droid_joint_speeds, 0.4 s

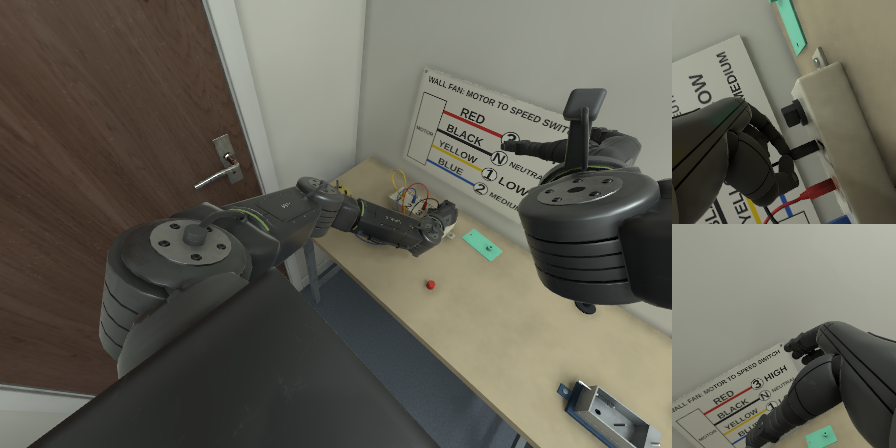R joints 147 4 -124 126 -134 69 25, 484 71 470, 63 68 -37, 75 -65 10, 81, tips 13 -10 103, 18 89 104, 3 90 105, -11 90 102, -24 88 86. L joints 54 27 -89 65 -28 -48 40, 686 220 67, 64 67 -38, -73 68 -6, 0, tips 14 -31 90, 16 -45 93, 6 -37 53, -9 -35 47, -18 -35 43. Torso joints 794. Camera 104 55 657, 42 45 -79, 72 -69 0

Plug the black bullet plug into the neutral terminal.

[0.01, 0.00, 0.01, 0.02, 0.01, 0.01, 0.01, 0.00, 0.000, 0.000, 0.000, 0.000, 0.000, 0.000, 0.000, 0.000, 0.000, 0.000, 0.000, 0.000, 0.000, 0.000, 0.000, 0.00, 0.02, 0.00, 0.04, 0.01, -0.02, -0.01, 1.00, 0.001, 0.003, 0.000, 0.000, 0.000, 0.000, 0.000, 0.000, 0.000, 0.000, 0.000, 0.000, 0.000, 0.000, 0.000, 0.001]
